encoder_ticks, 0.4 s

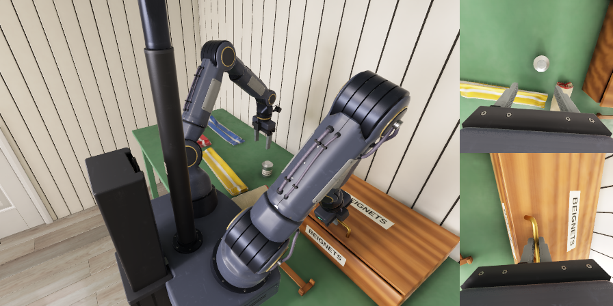R joints -14 30 -9 133 -123 20 33, 432 -170 154, 49 0 -87, 87 -1 49, 10. L joints -8 34 -25 93 -8 51 -8, 490 305 196, 0 0 -100, 0 -100 0, 75. Torso joints 593. Base. Camera -172 -469 794, 44 71 -55, 85 -53 -1
1887,2395,1950,3558,646,2278,2429,10,1954,2434,1765,3111,1962,2627,1958,75,593,0,0,2048

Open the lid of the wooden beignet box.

1787,2357,1857,3544,785,2228,2306,0,1955,2435,1765,3111,1962,2626,1958,75,594,0,0,2048
